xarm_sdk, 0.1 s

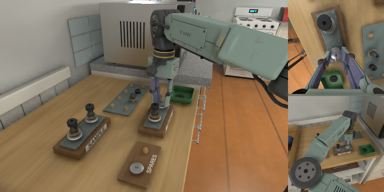R 700 1 58, 0 0 -100, 95 -31 0, 30. Camera 620 544 369, 22 -85 -48, -97 -26 1
arm.set_servo_cartesian([700.3, 0.7, 58.3, -180.0, 0.2, 71.8])
arm.set_gripper_position(213)

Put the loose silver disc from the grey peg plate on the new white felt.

arm.set_servo_cartesian([700.3, 0.7, 57.3, -179.9, 0.2, 71.8])
arm.set_gripper_position(285)
